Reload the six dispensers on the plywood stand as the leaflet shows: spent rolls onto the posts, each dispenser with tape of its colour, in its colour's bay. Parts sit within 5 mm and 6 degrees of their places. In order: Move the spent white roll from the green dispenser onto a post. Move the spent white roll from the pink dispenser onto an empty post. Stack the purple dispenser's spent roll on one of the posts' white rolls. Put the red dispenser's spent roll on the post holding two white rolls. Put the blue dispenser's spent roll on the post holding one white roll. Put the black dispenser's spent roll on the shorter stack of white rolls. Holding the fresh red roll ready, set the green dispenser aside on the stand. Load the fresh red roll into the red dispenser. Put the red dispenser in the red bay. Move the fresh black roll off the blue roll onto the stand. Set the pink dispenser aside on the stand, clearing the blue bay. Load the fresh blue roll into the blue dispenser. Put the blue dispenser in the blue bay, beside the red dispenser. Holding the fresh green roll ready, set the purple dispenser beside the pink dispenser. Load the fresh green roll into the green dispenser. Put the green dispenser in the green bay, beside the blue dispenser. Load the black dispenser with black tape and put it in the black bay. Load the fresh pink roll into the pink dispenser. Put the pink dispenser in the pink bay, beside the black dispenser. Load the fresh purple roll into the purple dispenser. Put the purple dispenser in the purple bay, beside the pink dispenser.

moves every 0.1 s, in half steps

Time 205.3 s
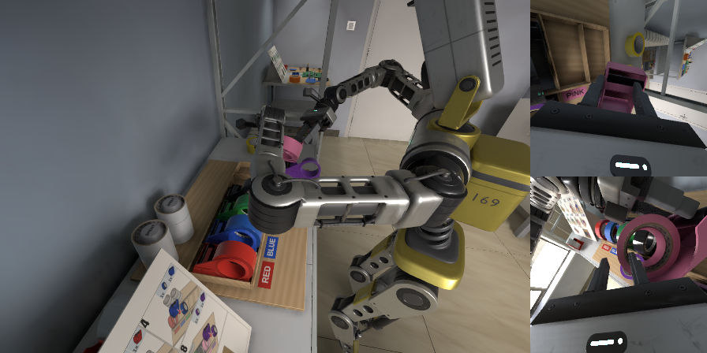C536 R530591420442548435446537576035e621555497 L502600435491569571536435567049e506567325

R523550470525496487500 L468484497481484520500
R516572454530494486500e447428453 L472484496481482522500
R518580447530492484500 L472480496481478520500
R513576452532494485506 L475484494479482520500
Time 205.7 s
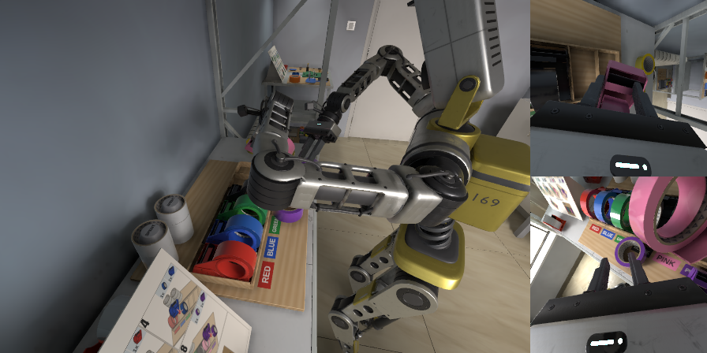C536 R535604412451568445446526580033e611541488 L494596434467576556536455582050e507560332

R509572453532496485500 L475486494481484522500
R500566453532496485500 L475486494481482522500
R493558451532494487500e427472397 L475486494481482522500e509468541
R482550451532494487500e430494402 L477486495479484522500e511468541
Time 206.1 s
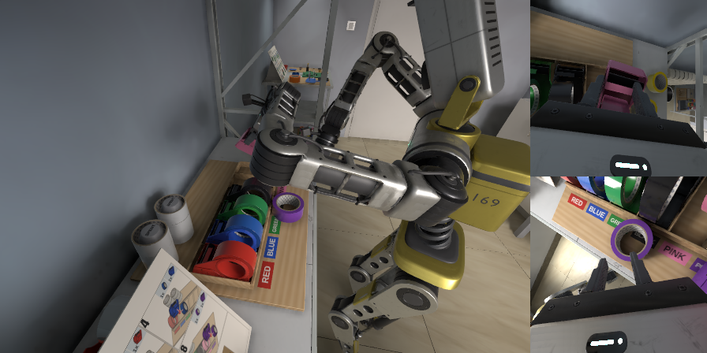C536 R535619401462584462444512582039e594530466 L488593433447576538530475592050e508554341

R472542451532494487500e434516411 L477486495481484522500e511474541
R471532455525496487500e446524429 L479486495481484520500
R474520468518496492500e463522447 L480484496481484520500
R484510480511498496500 L485486495484486517500
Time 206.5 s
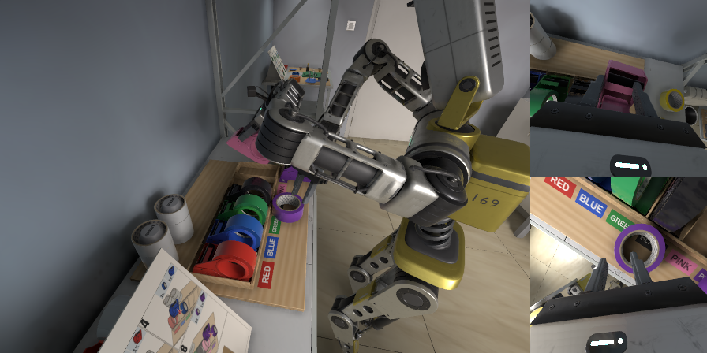C536 R529627392471593479442501581039e582535450 L483590432431570519521494598050e511549350

L491490496489492512500
R498500498500500500500 L494496499494496507500
L496498499
L498500500498498500500
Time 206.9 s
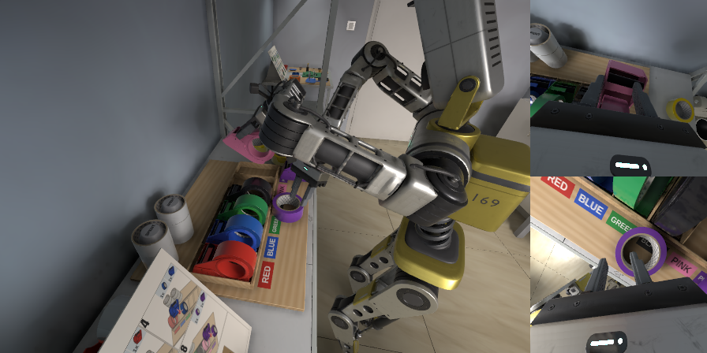C536 R528627391472594480442500581039e581536448 L481589432426566513517500599050e512548353

hold
L502500500500500500500
L502498500
hold
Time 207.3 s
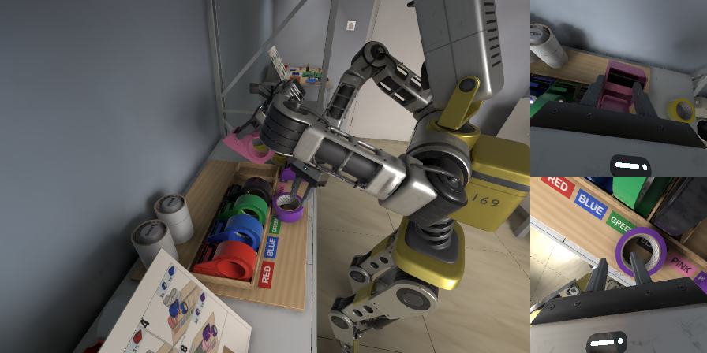C536 R528627391472594480442500581039e581535449 L481589432426566512516501599050e512548354

R500506500
R500522500
R502536500
R502546500e484530500
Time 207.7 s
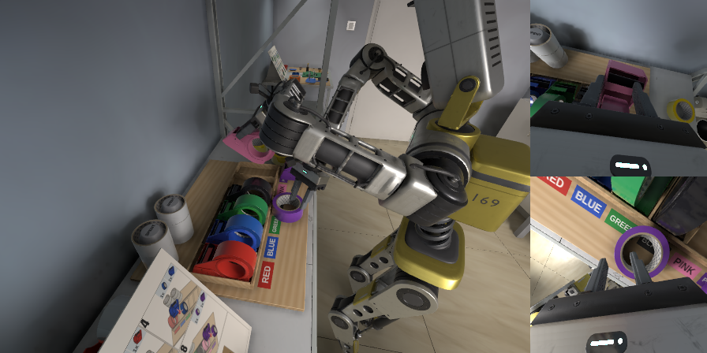C536 R528632391472594480442500581039e579537448 L481589432426566512516501599050e512548354

R502544498e482536506
R500532500e486530507
R500518500
R502508500
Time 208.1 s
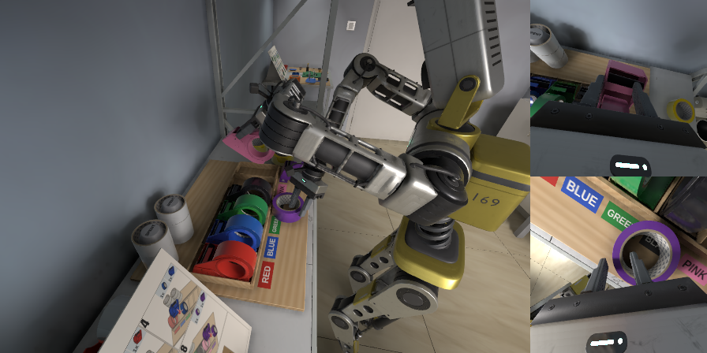C536 R528639391472594480442500581039e576544449 L481589432426566512516501599050e512547354

hold
hold
R500500500500498500460
Re498510508
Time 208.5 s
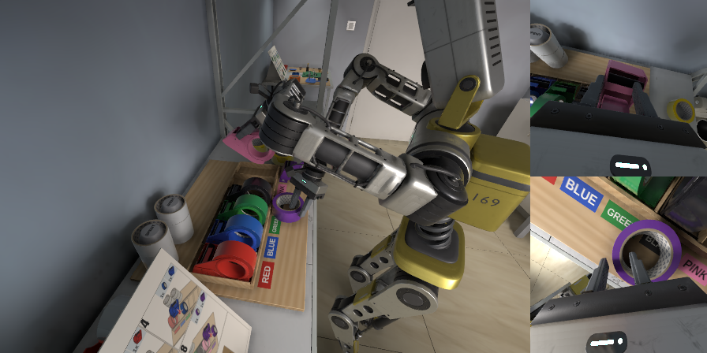C536 R528639391472594480442500581037e576544449 L481589432426566512516501599050e512548354

hold
hold
hold
hold
R500482500
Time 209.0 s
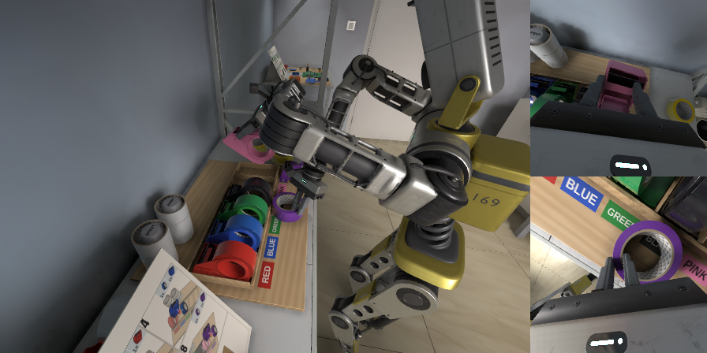C536 R528639391472594480441500581016e576545450 L481589432426566512516501599050e512548354

R502462502
R513444515495502503500
R524430528488502506500
R534420538486502507500
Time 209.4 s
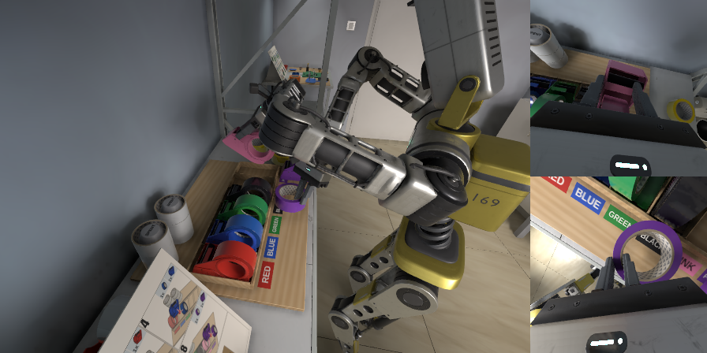C536 R531628394470592476442502582016e582539458 L481589432426566512516500599050e512548354

R539420546484502507500
R541420546484502507500e581472578
R541420546484502507500e586478573
R541422546484502507500
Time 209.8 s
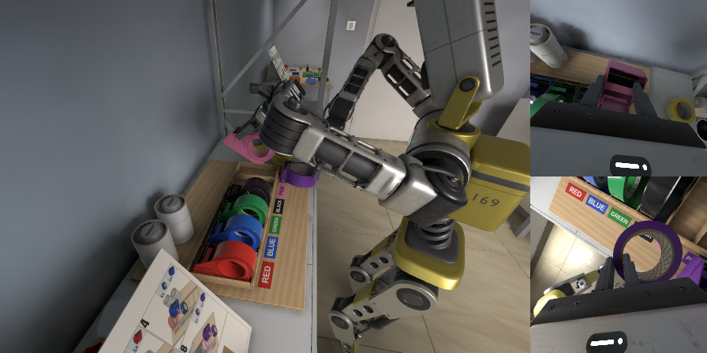C536 R540610404464587466443509582016e600532475 L481589432426566512516501599050e512548354

R540422550484502509500 L502500500
R543430557482504508500 L502512500500500498500
R543438565482504508500 L502524498
R543452573479502510500e615556563 L500540498501498496500
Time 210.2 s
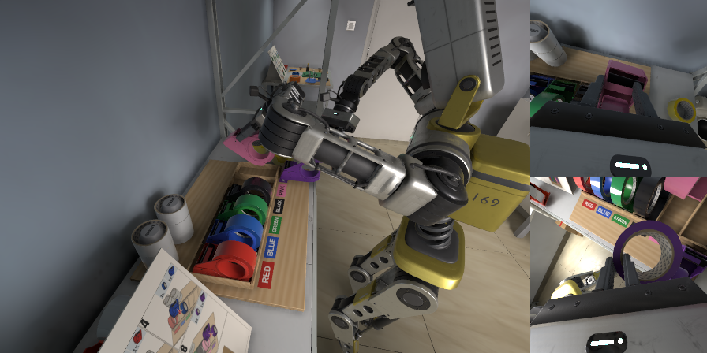C536 R549594417458579456445516582016e623538491 L481592432426567512516500599050e512549354

R544466580477502509500e619570553 L500552500
R542480585477504509500e618580539 L500566500503498495500
R540490587477504511500e618586524 L502572500504496493500
R538494588479504512500e607580508 L502566498503496495500
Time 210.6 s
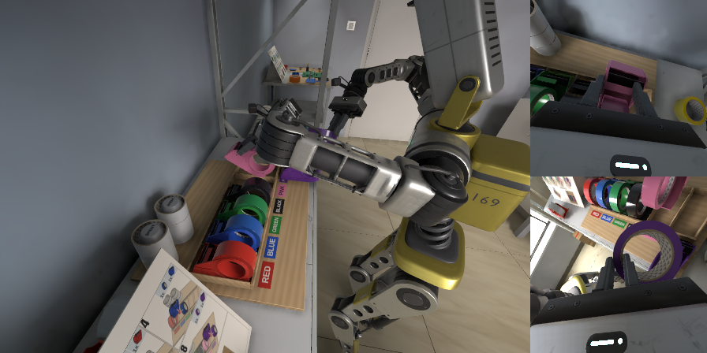C536 R559589435451566444445526579016e649555500 L481606432429569512514497599050e510556355

R534496594481502510500e595562495 L502554498503498497500
R532496595482502508500 L500540498501500496500
R526496596484502507500 L500526500
R521498597487502505500 L502512500500500498500
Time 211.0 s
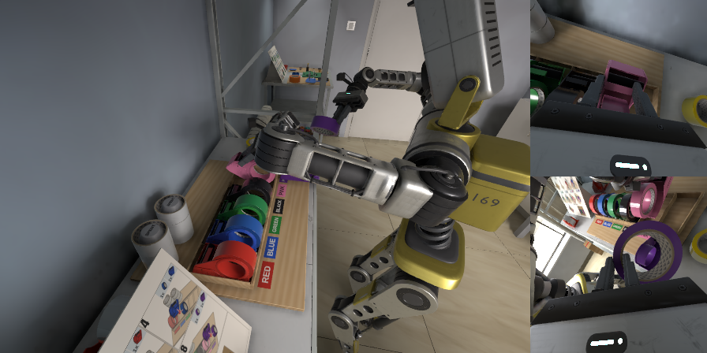C536 R566588456445554436444533576016e667567498 L481616432430570512513496599050e509561355

R517498598488502506500
R512498593491502504500
R508498584493502503500
R504498562495502503500
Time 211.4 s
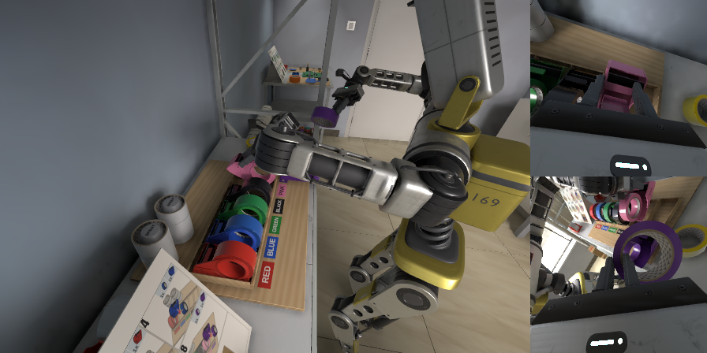C536 R569588476443548433444537574016e670569497 L481616432430571512513496599050e509561355

R503498542
R501500521
hold
hold
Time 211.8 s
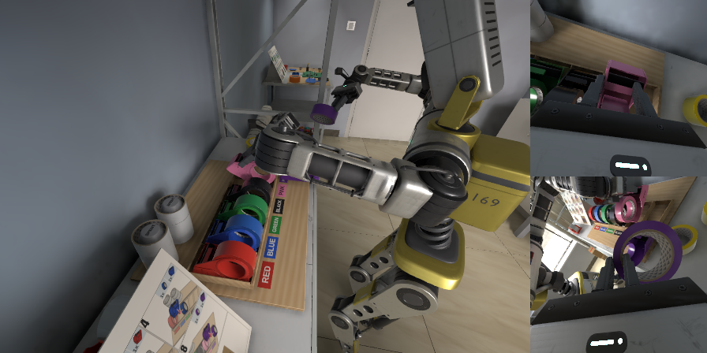C536 R569587482442547433444538574016e670569497 L481616432430571512513496599050e509561355

L500510498
R500498500500500502500 L500522498500498498500
L500528500501498496500
L500526500501500496500
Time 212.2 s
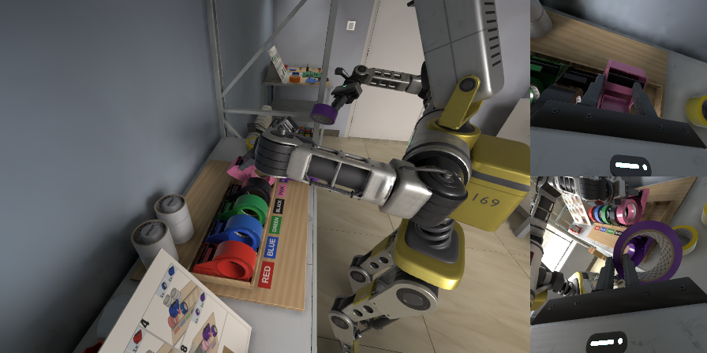C536 R569587482442546433444537574016e670569497 L481620431431572512512495599050e509563356

L500528500499500494500e500508502
L500526500501500488500
L498524502499500479500
L496524499496500474500
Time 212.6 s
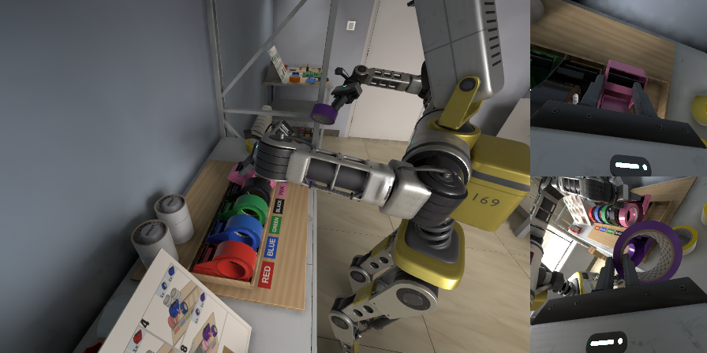C536 R569587482442546433444537574016e670569497 L480627432438578511511495599050e508566356

L498524500494500470500
L498522502497500469500
L500520500496500470500
L500518500496500474500
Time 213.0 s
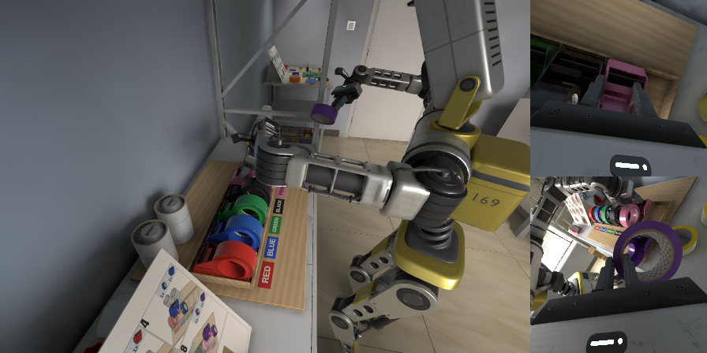C536 R569587482442546433444537574016e670569497 L480632432457590508510496599050e508569356

L500514500496500481500
L498510500497500487500
L498508500498500491500
L498508500498500491500
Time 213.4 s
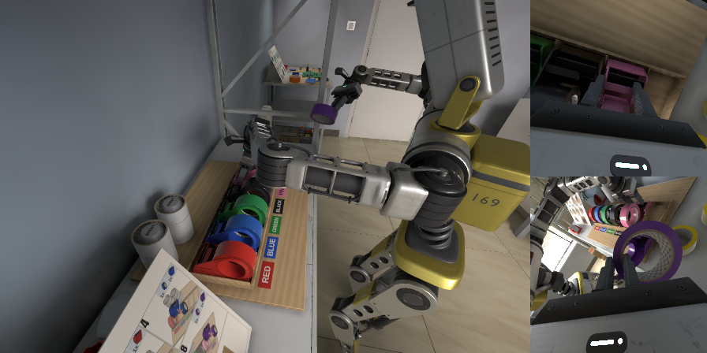C536 R569587482442546433444537574016e670569497 L479634432468595507510496599049e509571358

L498506500
hold
hold
L500498500500500500500
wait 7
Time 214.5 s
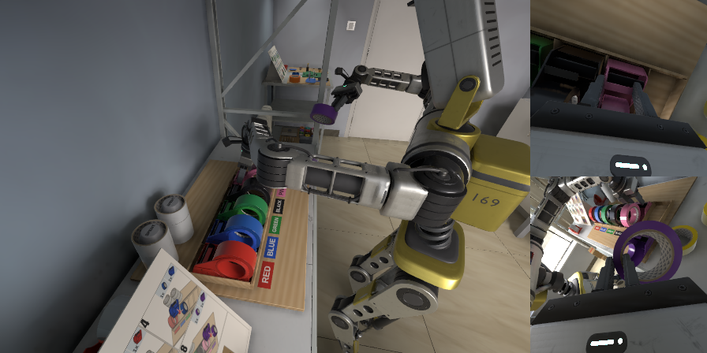C536 R569587482442546433444537574016e670569497 L479635432471595506510497599049e509572358

L500500500500500500511
hold
hold
hold
L502496498
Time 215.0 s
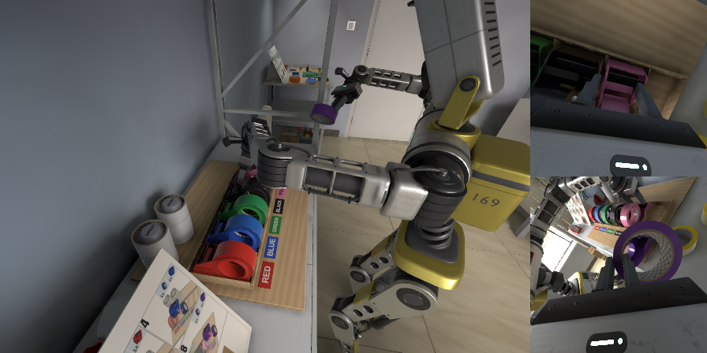C536 R569587482442546433444537574016e670569497 L479635432471595506510497599060e509572358

L507484497500500502500
L511464498
L513440499
L518424500
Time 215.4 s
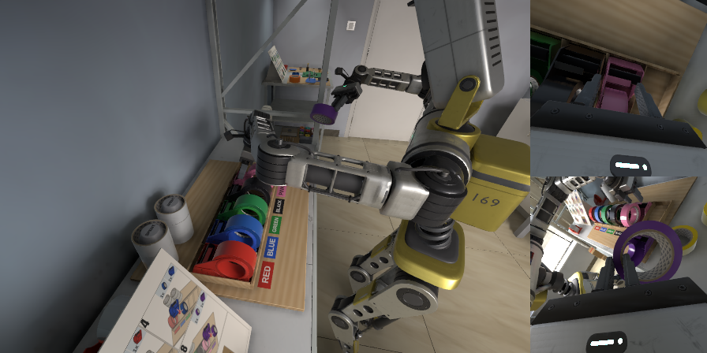C536 R569587482442546433444537574016e670569497 L481627431470595506510497599060e509568357

L539426509500502502500
L561442522499504504500e510460519
L579466532497504503500
L591488535497502503500
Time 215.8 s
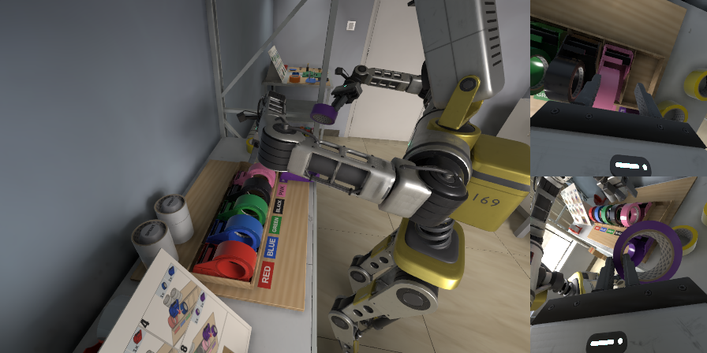C536 R569587482442546433444537574016e670569497 L493614436468594506512498599060e511561360

L596500536499502504500
L596504536499502504500
L594510538499504504500
L592518537e530500556
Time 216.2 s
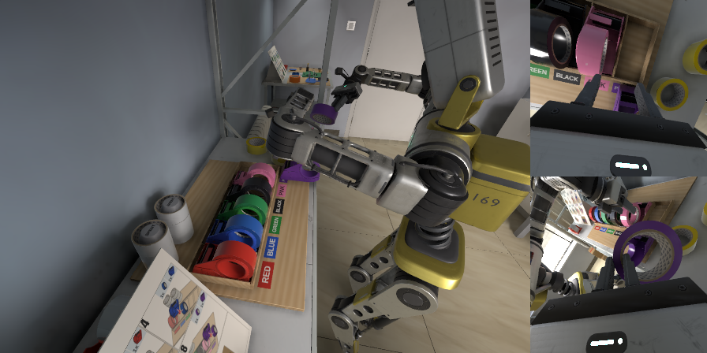C536 R569587482442546433444537574016e670569497 L515615444465593506514499599060e515560371

L587524534500502502500e533502555
L575526529500502502500e532510550
L555522521500502502500e523510534
L532514511
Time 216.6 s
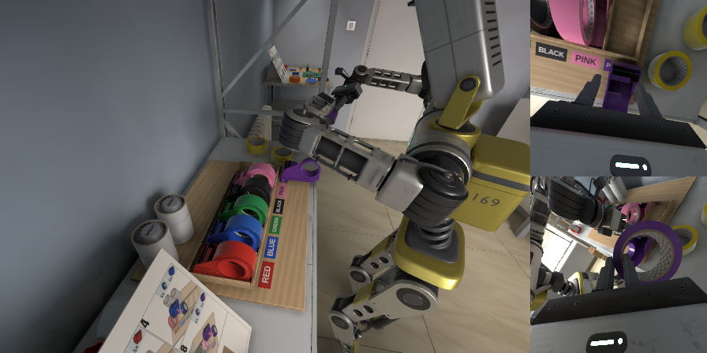C536 R569587482442546433444538574016e670569497 L531620450463593506515500599060e522561382

L515508505
L506504501
hold
L502500500
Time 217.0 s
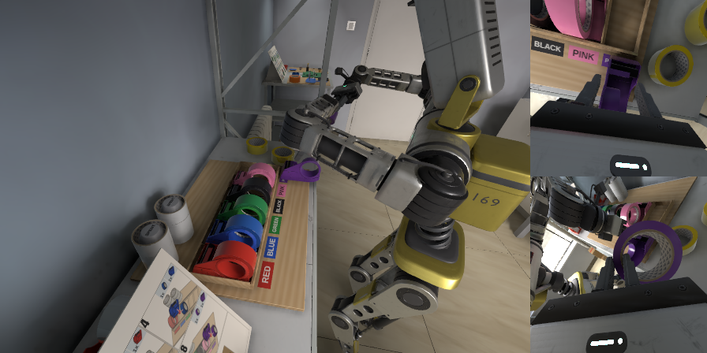C536 R569587482442546433444537574016e670569497 L533621451463593506516500599060e523562383

hold
hold
L496510501500502500500
L489524502
L485534505500502500500
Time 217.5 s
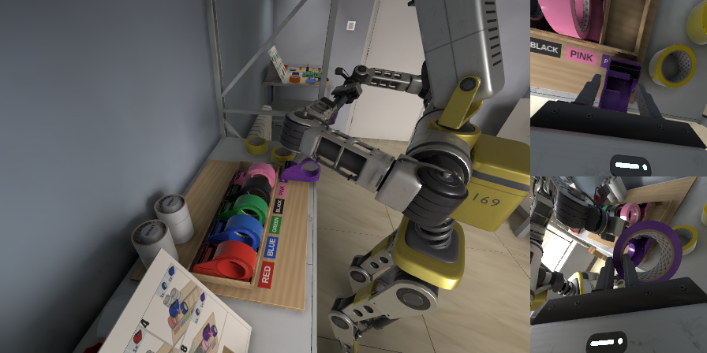C536 R569587482442546433444537574016e670569497 L532625451463593506517500599060e523564383

L482538506500504500500
L483540504
L485536503
L489528502
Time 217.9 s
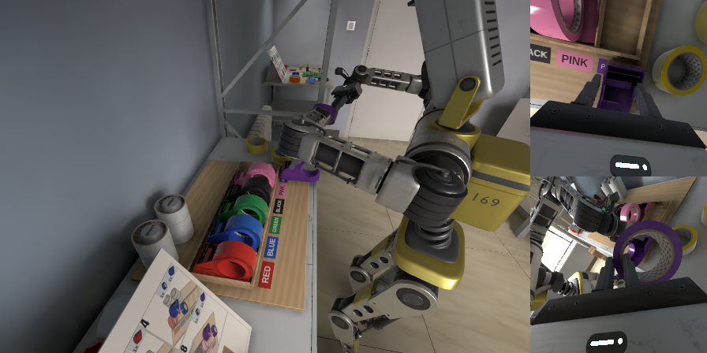C536 R569587482442546433444537574016e670569497 L528633452463593507518500598060e522569383

L491520502
L496510501
hold
hold
L500500500500502500470
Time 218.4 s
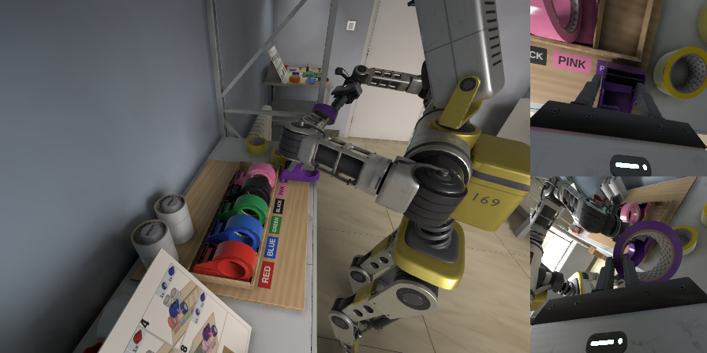C536 R569587482442546433444537574016e670569497 L528635453463593507518500598060e522570383

hold
L500500500500500500500
hold
hold
hold
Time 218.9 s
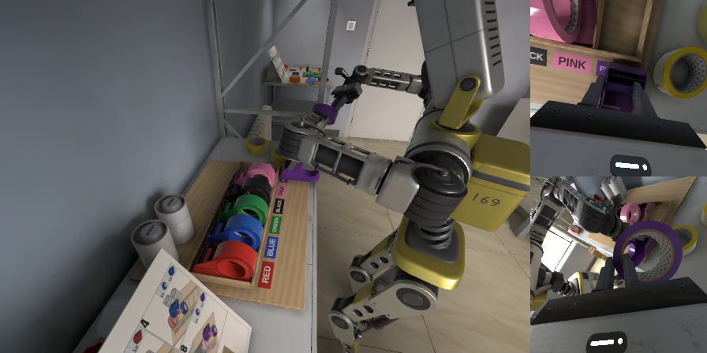C536 R569587482442546433444537574016e670569497 L528635453463593507519500598049e522570383

L502484500
L500464500e499476496
L498450502504502499500e494468488
R499498496 L496444501511504496500e485472476
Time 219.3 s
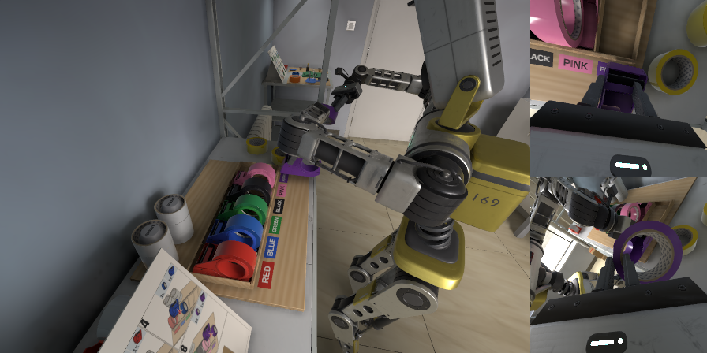C536 R569587482442546433444538574016e670569497 L528627453464593510520497598049e522566382

R493494486 L491450502520508492500e472484459
R483488474 L487458505529512488500e464492443
R469480454 L484464507532512487500e465498439
R458472439 L484464507531512489500
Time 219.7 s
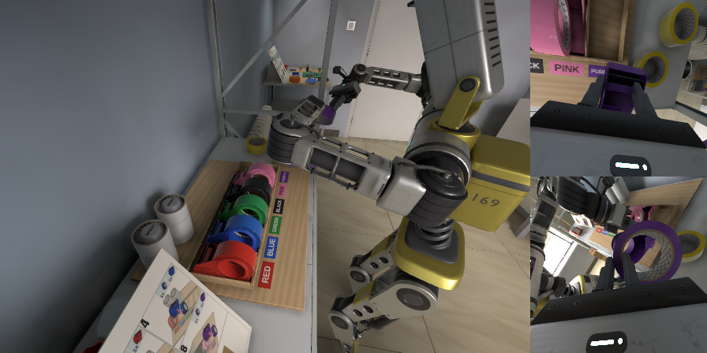C536 R564584474442546433444538574016e667568498 L524617454473591532527475593049e515564371

R454468430 L487466505533514489500
R453466426 L487466505533514489500
R455468428 L487464505531512489500
R459472437e456472506 L487462505531512489500
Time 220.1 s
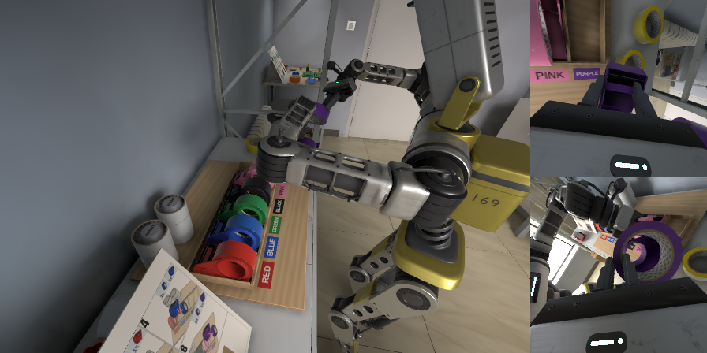C536 R554577458442546433444537574016e658564500 L521610455485582556532450581049e509567357

R469480454e465472502 L487462505531514489500
R480486469e477484501 L487464505531514489500
R491492486 L489470504527510490500
L493478503518506492500
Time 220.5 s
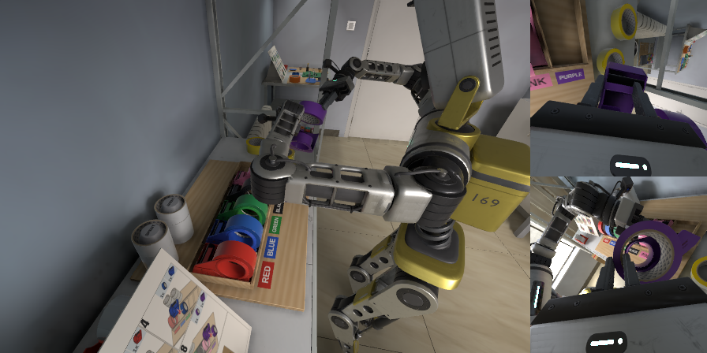C536 R550575453442546433444537574016e652560501 L519602456497568573534432565049e506572346

L498486502511504496500
L498494500
hold
hold
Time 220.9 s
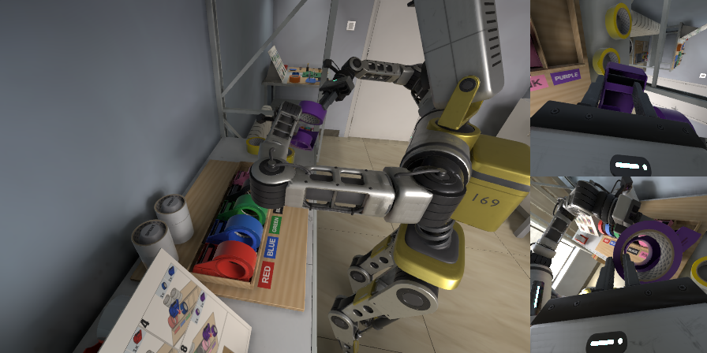C536 R550575453442546433444537574016e652560501 L518601456498566575534430562049e506573344

R496512491498498500500
R492526480
R486538472
R482542471
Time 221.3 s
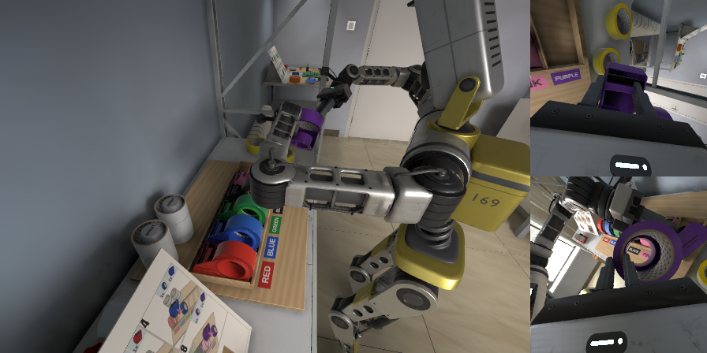C536 R548581448443546432444538573016e650561501 L518601456498566575534430562049e506573344

R485536476
R487528483
R490520488
R494516488
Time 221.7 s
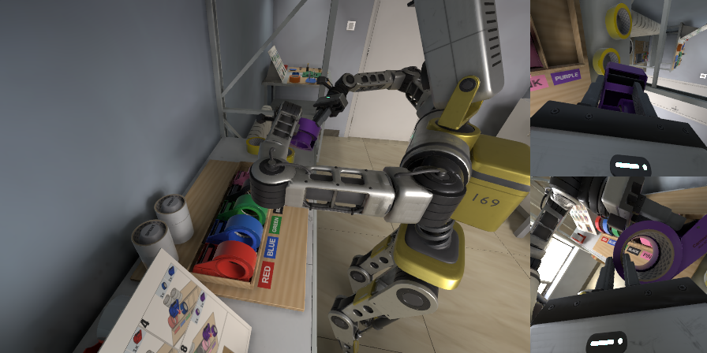C536 R545587444443546432444538573016e646563502 L518601456498566575534430562049e506573344

R495514487
R493518484
R491520484 L500498500
R492520482e484498500
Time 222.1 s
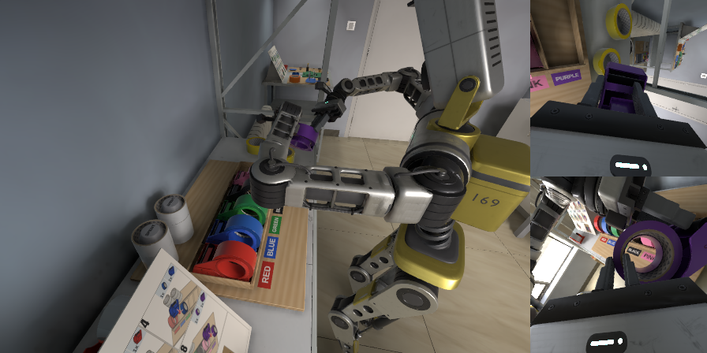C536 R543591441442545432444538573016e643563502 L518601456498566575535430562049e506573344

R492520482e484496500
R493518484e482496498
R496512489
hold
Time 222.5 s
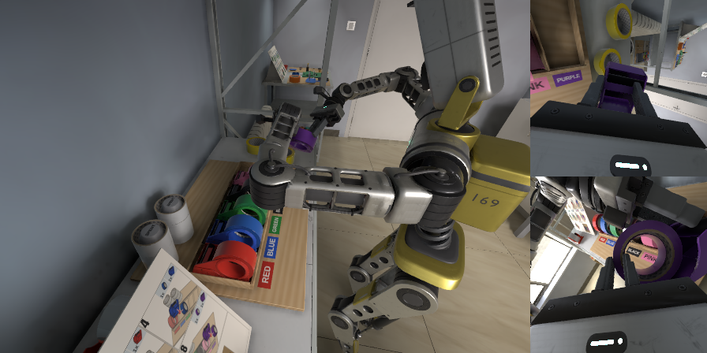C536 R542594439442546433444538574016e641563502 L518602456498566575536430562049e506573344

L503492503501498496500
hold
hold
R500500500500500500500
hold
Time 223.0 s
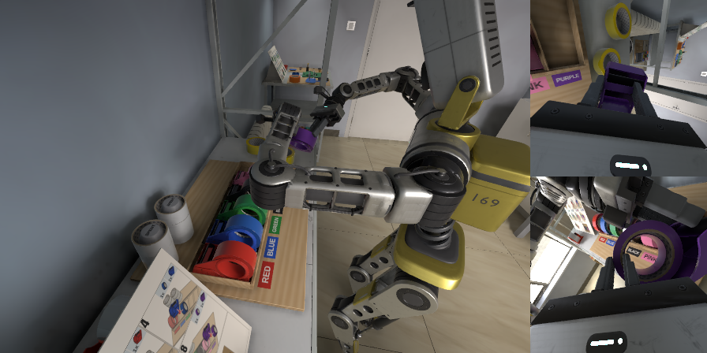C536 R542594439442546433444537574016e641562502 L518602456499566576536430561049e506573344

hold
hold
R498502498500500500517
hold
hold
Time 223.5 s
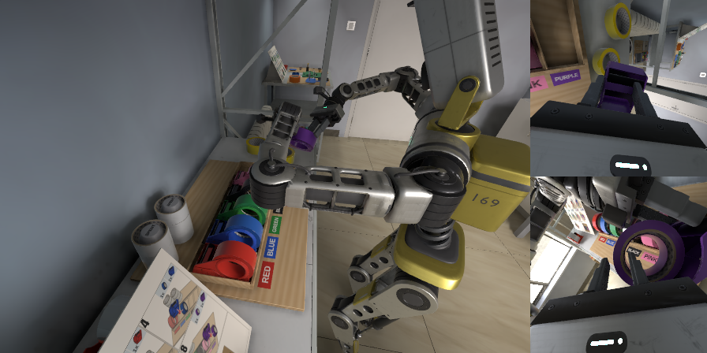C536 R542594439442546433444537574033e640562502 L518601456499565576535429562049e506573344

hold
R502498500
R505490507498500500500
R509480514
R517472524501504496500
